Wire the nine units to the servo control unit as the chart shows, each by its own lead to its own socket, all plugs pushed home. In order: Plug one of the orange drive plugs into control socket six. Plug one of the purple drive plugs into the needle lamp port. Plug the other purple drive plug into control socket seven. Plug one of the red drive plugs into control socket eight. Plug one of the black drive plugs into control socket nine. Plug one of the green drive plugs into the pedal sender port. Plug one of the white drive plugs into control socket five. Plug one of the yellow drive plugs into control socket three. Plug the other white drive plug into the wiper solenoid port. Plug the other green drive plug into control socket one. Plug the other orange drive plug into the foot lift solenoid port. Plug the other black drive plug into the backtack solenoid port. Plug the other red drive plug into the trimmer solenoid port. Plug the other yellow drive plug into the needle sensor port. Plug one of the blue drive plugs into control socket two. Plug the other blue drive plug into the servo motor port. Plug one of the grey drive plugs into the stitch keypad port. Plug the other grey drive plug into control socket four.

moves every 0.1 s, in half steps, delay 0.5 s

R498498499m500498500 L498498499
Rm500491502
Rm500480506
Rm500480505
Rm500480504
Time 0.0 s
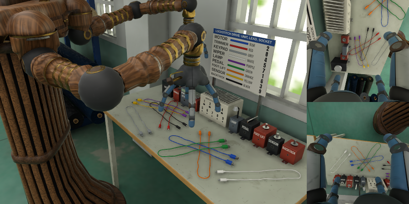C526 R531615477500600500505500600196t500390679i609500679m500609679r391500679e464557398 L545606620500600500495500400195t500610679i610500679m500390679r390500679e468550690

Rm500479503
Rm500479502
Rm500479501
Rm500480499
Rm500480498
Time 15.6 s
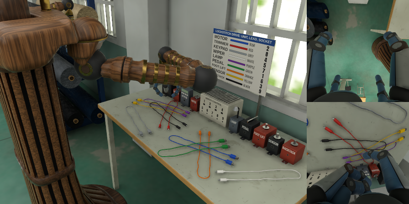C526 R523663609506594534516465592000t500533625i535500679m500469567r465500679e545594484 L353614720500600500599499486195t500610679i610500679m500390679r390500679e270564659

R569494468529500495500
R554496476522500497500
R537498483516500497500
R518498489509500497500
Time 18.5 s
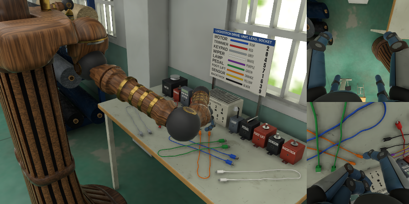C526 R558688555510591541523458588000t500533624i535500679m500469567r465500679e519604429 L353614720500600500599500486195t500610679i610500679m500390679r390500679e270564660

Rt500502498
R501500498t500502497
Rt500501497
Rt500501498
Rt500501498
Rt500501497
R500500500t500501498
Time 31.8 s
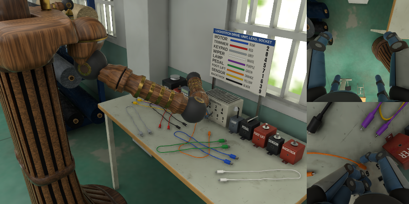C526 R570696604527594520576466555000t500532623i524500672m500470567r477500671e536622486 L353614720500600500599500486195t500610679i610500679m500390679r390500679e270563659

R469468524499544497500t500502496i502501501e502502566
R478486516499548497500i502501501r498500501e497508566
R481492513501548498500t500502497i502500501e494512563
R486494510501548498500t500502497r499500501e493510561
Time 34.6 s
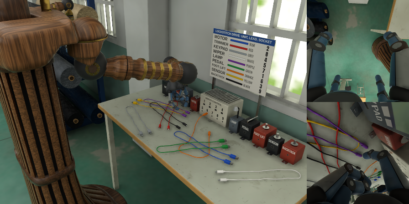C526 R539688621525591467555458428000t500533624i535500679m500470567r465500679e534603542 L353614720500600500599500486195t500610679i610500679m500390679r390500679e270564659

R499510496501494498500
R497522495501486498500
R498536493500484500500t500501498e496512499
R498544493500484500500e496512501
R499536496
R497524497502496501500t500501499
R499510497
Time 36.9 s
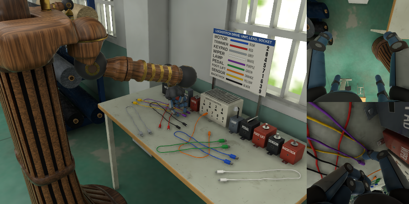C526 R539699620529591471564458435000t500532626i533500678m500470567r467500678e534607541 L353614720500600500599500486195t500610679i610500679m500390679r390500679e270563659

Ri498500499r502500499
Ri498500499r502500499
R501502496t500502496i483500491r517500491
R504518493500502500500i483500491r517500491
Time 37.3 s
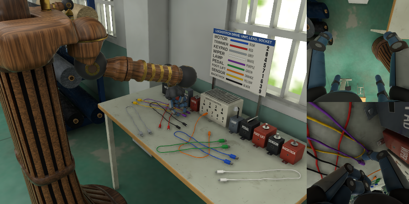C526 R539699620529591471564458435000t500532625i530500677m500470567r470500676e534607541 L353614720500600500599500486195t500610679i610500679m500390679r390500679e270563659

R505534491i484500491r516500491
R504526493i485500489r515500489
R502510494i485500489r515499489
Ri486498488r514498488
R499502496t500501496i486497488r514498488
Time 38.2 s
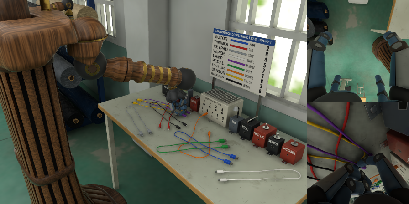C526 R540704619529591470563458435000t500533625i509501664m500470567r491501664e533610540 L353614720500600500599500486195t500610679i610500679m500390679r390500679e270563659

R499460497492500493500
R499458497489500490500
R499466497489502490500
R501478498492502491500
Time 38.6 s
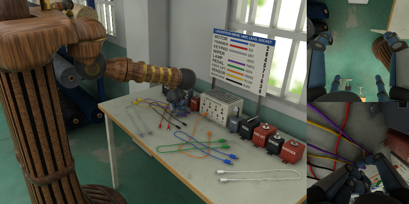C526 R540702619529591470563458435000t500533624i509498663m500470567r491498663e533609540 L353614720500600500599500486195t500610679i610500679m500390679r390500679e270564659

R501490498
R501496498498500499500
hold
hold
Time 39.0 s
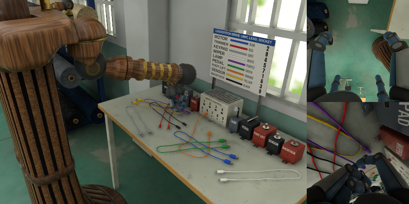C526 R540694619534587465561451438000t500533625i509498663m500470567r491498663e533604545 L353614720500600500599500486195t500610679i610500679m500390679r390500679e270563659

hold
hold
hold
hold
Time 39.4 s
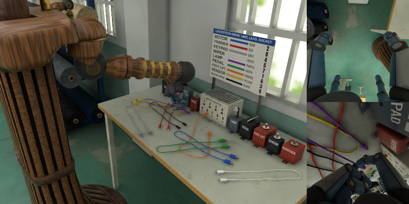C526 R540693619536585462559448439000t500533625i509498663m500470567r491498663e532604546 L353614720500600500599500486195t500610679i610500679m500390679r390500679e270563659

hold
hold
R507494484501496498500
R519486468503488499500
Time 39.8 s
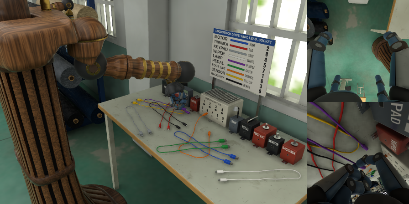C526 R540693619536585462559447439000t500533625i509498663m500470567r491498663e532604546 L353614720500600500599500486195t500610679i610500679m500390679r390500679e270563659

R538474441505476497500e541466427
R552468418507464498500e552452393
R554470410509458497500e549454371
R550480417511454499500e537460367
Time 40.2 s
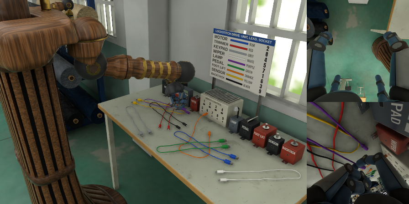C526 R541692618537585462560447439000t500533625i509498663m500470567r491498663e533603545 L353614720500600500599500486195t500610679i610500679m500390679r390500679e270563659

R545488426509452499500e526464370
R541494433509452499500e516464373
R539498437510450501500e507466370
R539500437512450502500e497466367
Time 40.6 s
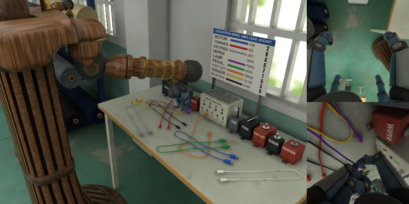C526 R551687603547586477572448453000t500533625i509498663m500470567r491497663e543595522 L353614720500600500599499486195t500610679i610500679m500390679r390500679e270563659

R539498437511452504500e488464368
R539498437511452504500e480462374
R541500438511450506500e473460382
R541500438511450506500e470452393 Le503498503
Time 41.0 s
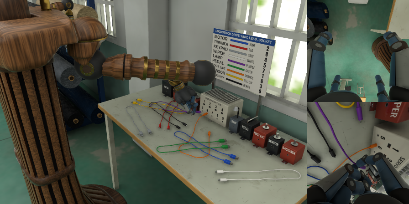C526 R560685590551586502584450479000t500533625i509498663m500470567r491497663e547586493 L353614720501600500599499486195t500610679i610500679m500390679r390500679e270564659

R546500435511452506500e470436417
R548506431510454508500
R551506433508462507500
R551510435506472506500
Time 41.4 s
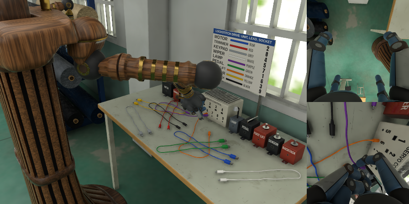C526 R567685579546586523588452504000t500533625i509498663m500470567r491497663e542578466 L353614720501600500599499486195t500610679i610500679m500390679r390500679e270564659

R547510446504478506500e507402563
R539508471501488503500e513422582
R530506491500496500500e514454574
R522508497500498500500e511486544
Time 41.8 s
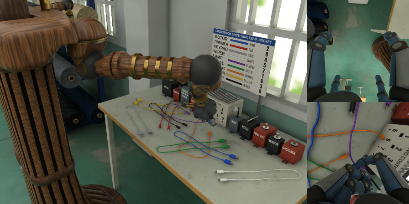C526 R577687564529585544583455534000t500533625i509498663m500470567r491497663e537563453 L353614720500600500599500486195t500610679i610500679m500390679r390500679e270563659

R520510498500498500500e508510515
R518512497500498500500e504536487
R518510497500496500500e500550466
R522514503e500564462
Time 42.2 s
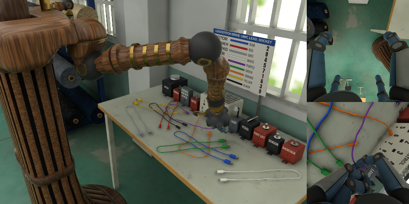C526 R585689557522585548580456542000t500533625i509498663m500470567r491497663e538548464 L353614720500600500599500486195t500610679i610500679m500390679r390500679e270563659

R529520516e502574473
R526520517e504568487
R520512511e502548492
R510504503
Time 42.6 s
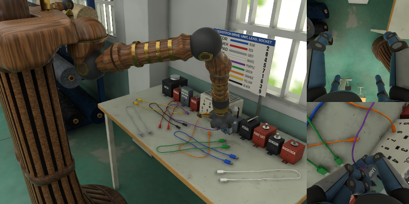C526 R589691557521585548579456543000t500533625i509498663m500470567r491497663e539554462 L353614720500600500599500486195t500610679i610500679m500390679r390500679e270563659

R502500501
hold
hold
hold
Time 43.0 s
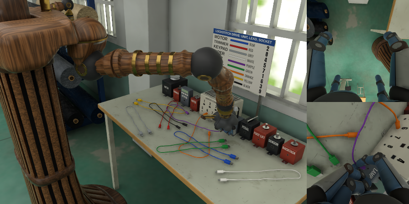C526 R595695560520585549579456544000t500533625i509498663m500470567r491497663e539568458 L353614720500600500599500486195t500610679i610500679m500390679r390500679e270563659

R501498503499500502500
R504498506499498504500
R508498507496498505500
R510496509494498504500
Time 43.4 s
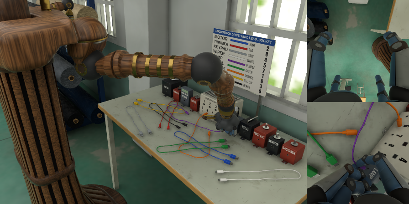C526 R596696560521585549579456544000t500533625i509498663m500470567r491497663e539568458 L353614720500600500599500486195t500610679i610500679m500390679r390500679e270563659

R509496511496498505500
R508498507499498504500
R507498504
R508498502
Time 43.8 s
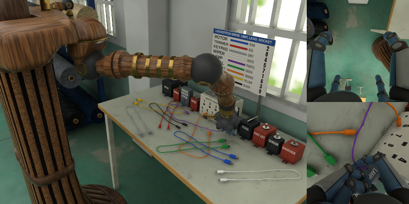C526 R596696561518586548579458545000t500533625i509498663m500470567r491497663e540571458 L353614720500600500599500486195t500610679i610500679m500390679r390500679e270563659

R507498504
R509496505
R511496506500502500500
R511496506
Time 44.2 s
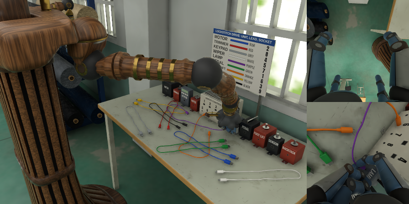C526 R599695563515587546580462547000t500533625i509498663m500470567r491497663e540574459 L353614720500600500599500486195t500610679i610500679m500390679r390500679e270563659

R512496508
R512496508501502498500
R514496509e506498519
R516496509501502498500
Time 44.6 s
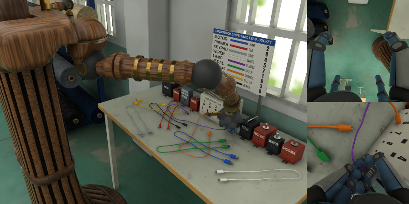C526 R600695564515587546580462547000t500533625i509496663m500470567r491495663e541575460 L353614720500600500599500486195t500610679i610500679m500390679r390500679e270563659

R517498512
R516498509500502500500
hold
R510494508
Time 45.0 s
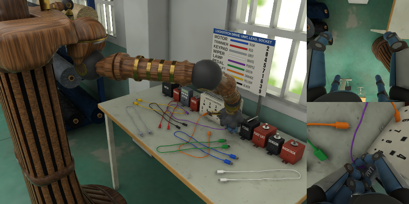C526 R602695565516588546580462546000t500533625i509492662m500470567r491492662e541575462 L353614720500600500599500486195t500610679i610500679m500390679r390500679e270563659

hold
hold
hold
R505496504t500501498i491505494r509505494
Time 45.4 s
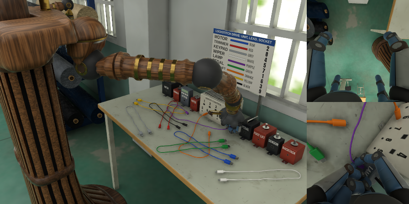C526 R603695565516588545581463545000t500533625i509491662m500470567r491490662e542575463 L353614720500600500599500486195t500610679i610500679m500390679r390500679e270563660

R500498500t500500499
R495498496
R489500494
R487500494t500501498i491503494
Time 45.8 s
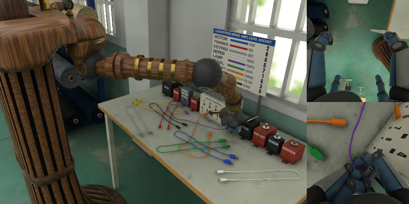C526 R603695566516588545581463545000t500533625i509490662m500470567r491490662e542575463 L353614720500600500599500486195t500610679i610500679m500390679r390500679e270563660

R486500491t500501497i495500496r506500496
hold
R493500496
Rt500500499
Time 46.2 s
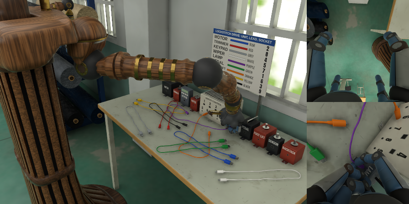C526 R602695565516588545581462545000t500532625i509493662m500470567r491492663e541574462 L353614720500600500599500486195t500610679i610500679m500390679r390500679e270563659

R497500497
Rt500501498i495499496
Rt500501497r505500496
Ri495500496
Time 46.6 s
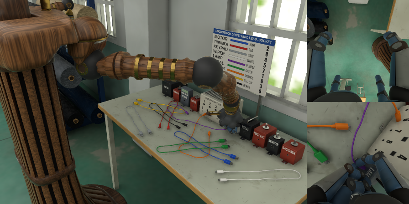C526 R600695564516588546581462545000t500532625i509495662m500470567r491494663e541573461 L353614720500600500599500486195t500610679i610500679m500390679r390500679e270563659

Rt500502497r505501497
Ri504500503r496500503
Rt500500498i502501500r498501500
Rt500500499i502503501r498503500
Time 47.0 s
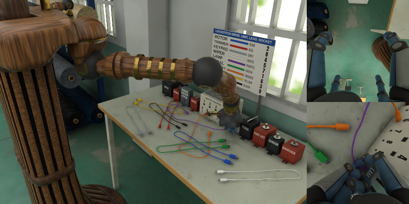C526 R600695564516588546581462545000t500532625i509495662m500470567r491494663e541573461 L353614720500600500599500486195t500610679i610500679m500390679r390500679e270563659

Ri504503503r496503503
Rt500501497i504502503r496503503
Rr496502503
Rt500502496i504501503r496502503
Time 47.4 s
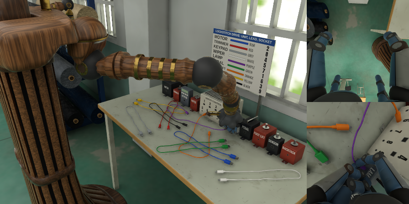C526 R600695564516588545581462545000t500532624i511496663m500470567r490495664e541573461 L353614720500600500599500486195t500610679i610500679m500390679r390500679e270563659

Ri504501503r496501503
Rt500501498i504501502r496501502
Rt500500499i504500502r496500502
Ri504500502r496500502
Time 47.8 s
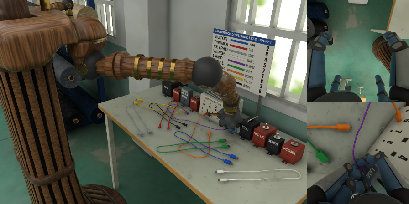C526 R600695564516588545581462545000t500532624i514499666m500470567r486498666e541573461 L353614720500600500599500486195t500610679i610500679m500390679r390500679e270563659

Rt500501497i504500502r496500502
Ri504500502r496500502
Rt500502496i504500502r496500502
R499496497i505500503r495500503
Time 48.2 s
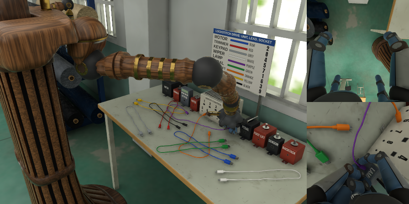C526 R600695564516588545581462545000t500532624i518500668m500470567r482500669e541573461 L353614720500600500599500486195t500610679i610500679m500390679r390500679e270563659

R494488494t500501498i505500503r495500503
R484474491i505500502r495500502e497466497
R466450493i504500502r495500502e494436498
R453430503498500499500t500501497e492424499
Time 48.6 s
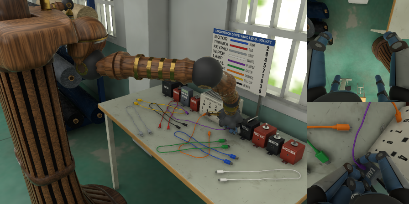C526 R600695564516588545581462545000t500532624i522500670m500470567r478500671e541573461 L353614720500600500599500486195t500610679i610500679m500390679r390500679e270563659

R445434533497500497500e496442511
R443450564495500496500t500502496i501500501r499500501e505476525
R443468584493500496500i501500501r499500501e514484555
R446480590490500492500t500502497i501500501r499500501e518476581
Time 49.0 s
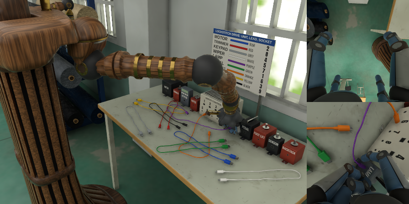C526 R598692563516588545581462545000t500532624i528500673m500470567r472500674e540565460 L354614720500600500599500486195t500610679i610500679m500390679r390500679e270563659

R445490591489500490500i501500501r499500501e518480599
R443494591487502489500i501500501r499500501e517492602
R442496588487502489500i501500501r499500501e514502606
R442498588487502489500t500501497i501500501r499500501e510508611
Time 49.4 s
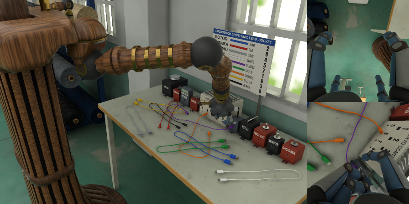C526 R585678575519589542580461546000t500532625i530500675m500470567r469500675e541555466 L353614720500600500599500486195t500610679i610500679m500390679r390500679e270563659

R444504587487500489500i501500501r499500501e506512611
R447510586489500490500i502500501r499500501e501520612
R448520582492500493500t500501497r499500501e497528604
R452526575496500494500i502500501r499500501e494536595
